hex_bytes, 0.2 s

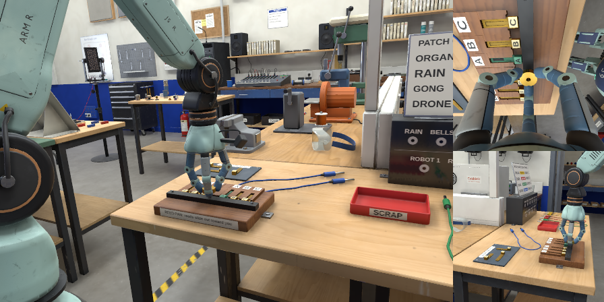R -57 271 717, 0 100 1, -86 1 -50, 23, tips 0 -19 146, 17 9 146, -17 10 146. Base. Camera 332, -2 25 97, 100 6 0

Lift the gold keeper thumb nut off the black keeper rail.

7F282274F7FC801857F0C8008008007FB80D80080B7ED801800800800
